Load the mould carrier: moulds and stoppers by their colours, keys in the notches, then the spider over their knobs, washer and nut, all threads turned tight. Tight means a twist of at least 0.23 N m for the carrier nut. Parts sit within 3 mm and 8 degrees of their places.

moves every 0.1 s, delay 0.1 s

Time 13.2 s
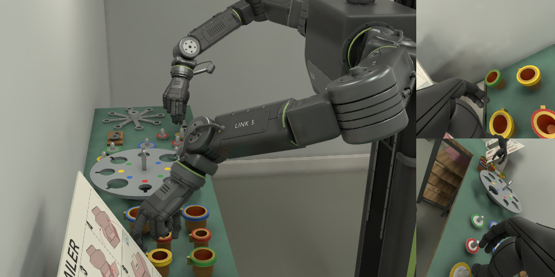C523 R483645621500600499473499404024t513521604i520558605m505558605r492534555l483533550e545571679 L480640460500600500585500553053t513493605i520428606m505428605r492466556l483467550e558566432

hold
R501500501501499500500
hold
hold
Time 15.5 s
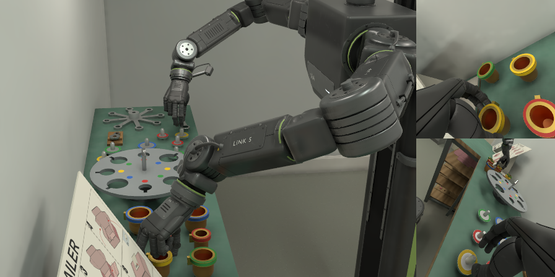C523 R483647625500600500478500402024t513521604i520558605m505558605r492534555l483533550e545572679 L480649459500600500585500553041t513491605i520437606m505437606r492466556l482467550e556571433

Lt500494499i500501499m500501499r500500499
Lt501487499i500502499m500504499r500500498l500500498
L501498500t501484498i500504499m500506499r500500497
L501494500t501489499m500505499l501500498
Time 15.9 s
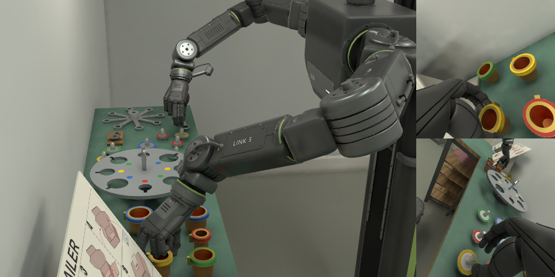C523 R483647625500600500478500402024t513521604i520558605m505558605r492534555l483533550e545572679 L480649459500600500585500553038t513489604i520438605m505438605r492466554l482467549e556571433

L501486500t500489499i499507499m500507499r500500498l501500498
L501474503500502500500m500507498r500500498
L502464507500507500500r500500498l500500498
L502460516500515500500t501487498r500500498l500500498
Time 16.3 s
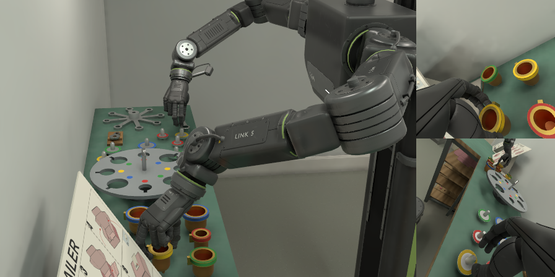C523 R483647624500600500478500402024t513521604i520558605m505558605r492534555l483533550e546572679 L480643460500600500586500552038t513489605i520439605m506439605r492466552l483467547e558570432

L503465524500522500500t501485498i499507499m499507498r500500498
L503477531500529500500t501483498m499508498r500500498l500499498
L503488535500533500500r500499498e501494500
L503495538501536500500i499508498e498494501
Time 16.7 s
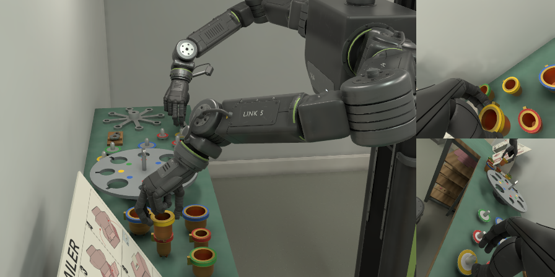C523 R483647625500600500478500402024t513521604i520558605m505558605r492534555l483533550e546572679 L481633467500600499595500531037t513489605i520439606m505439605r492467550l482467545e562566431

L503498539501537500500r500499499l500499499e493494503
L504499539501537500500e492495503
L504500538500537500500e488494505
L504500538500537500500t501484497r499499499e484493507
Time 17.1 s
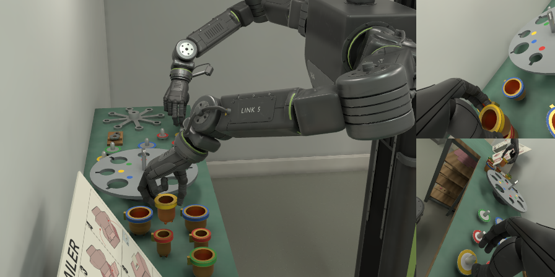C523 R483647625500600500478500402024t513521604i520558605m505558605r492534555l483533550e545572679 L482632483500600500598500480037t513489605i520439605m505439605r492466548l482465543e560564431

L503500539500537500500e479491510
L503499539501537500500
L504500539501537500500
L504499539501536500500
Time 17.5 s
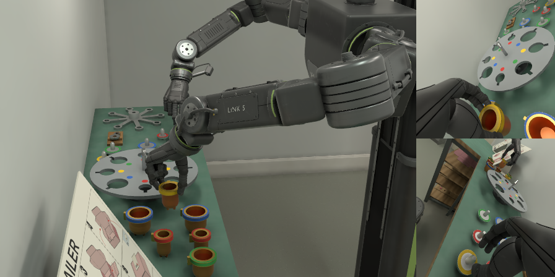C523 R483647625500600500478500402024t513521604i520558605m505558605r492534555l483533550e545572679 L483632495500600499582500443037t513489605i520439605m505439605r491465547l482465543e554562434

L504499539501536500500
L503499539501537500500
L503499539501537500500
L504499539500537500500
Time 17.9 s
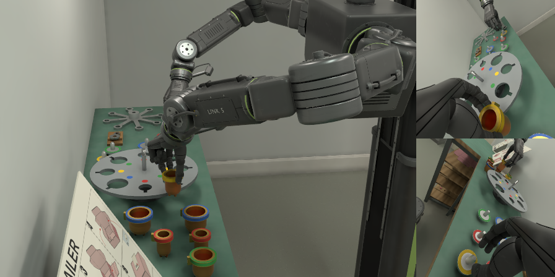C523 R483647625500600500478500402024t513521604i520558605m505558605r492534555l483533550e545572679 L483632510500600500544500410037t513489604i520439605m505439605r491465547l482465543e544563440

L504499538500537500500
L504499538500537500500e467513530
L504499538501537500500e467512534
L504499538501536501500e467510538
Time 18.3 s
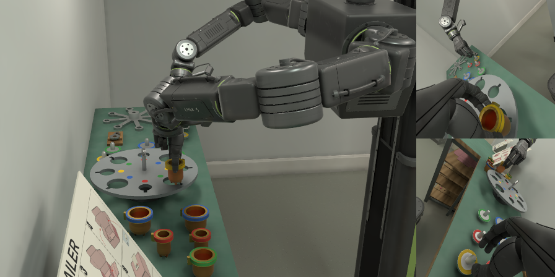C523 R483647625500600500478500402024t513521604i520558605m505558605r492534555l483533550e545572679 L484632523500600499505499400037t513489604i520439605m505439605r491465547l482465543e533568449

L504499538501536501500e469509540
L504499536500534500500
L504499532500530500500
L503499524500523500500
